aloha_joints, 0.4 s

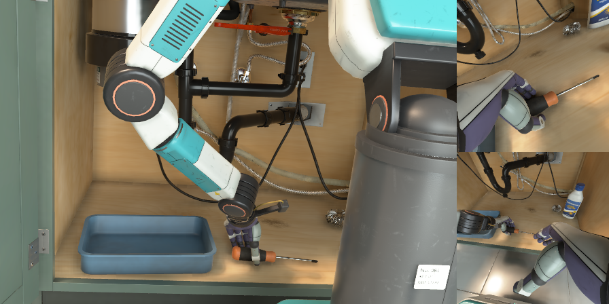R joints -35 19 -12 137 -164 37 -143, 238 -75 227, -10 61 -79, 96 -15 -24, 93, tips 15 -10 122, 21 103 119, 4 105 123, -13 105 119, -28 102 98. L joints 44 37 -86 83 150 35 -64, 447 102 17, 1 -26 -97, -100 3 -2, 47, tips 15 -16 122, 21 -79 123, 4 -79 123, -12 -79 119, -28 -82 106. Torso joints 26. Camera -565 323 530, 96 -13 -26, -11 -99 9
[0.775, 0.645, -1.497, 1.454, 2.613, 0.613, -1.126, 0.51, 0.015, -0.016, 0.122, 0.021, -0.079, 0.123, 0.004, -0.079, 0.123, -0.012, -0.079, 0.119, -0.028, -0.082, 0.106, -0.610, 0.332, -0.201, 2.388, -2.863, 0.638, -2.494, 1.00, 0.015, -0.010, 0.122, 0.021, 0.103, 0.119, 0.004, 0.105, 0.123, -0.013, 0.105, 0.119, -0.028, 0.102, 0.098, 0.026]

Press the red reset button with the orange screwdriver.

[0.787, 0.651, -1.505, 1.462, 2.646, 0.600, -1.138, 0.34, 0.015, -0.024, 0.122, 0.021, -0.068, 0.123, 0.004, -0.069, 0.122, -0.012, -0.069, 0.120, -0.028, -0.073, 0.108, -0.612, 0.332, -0.201, 2.391, -2.864, 0.639, -2.494, 1.00, 0.015, -0.010, 0.122, 0.021, 0.103, 0.119, 0.004, 0.105, 0.123, -0.013, 0.105, 0.119, -0.028, 0.101, 0.098, 0.025]
